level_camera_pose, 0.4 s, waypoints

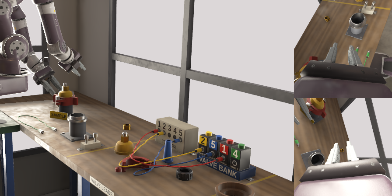R -301 325 1916, 31 56 77, 62 -73 29, 25. L -431 444 2010, 67 71 -21, -57 32 -75, 36. Base. Camera 631, 1 23 97, 100 -3 0
R425581729531556577562427529025 L392611752567571479443532425036 B500500500

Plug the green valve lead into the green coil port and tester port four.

L386639745539576449421500439036
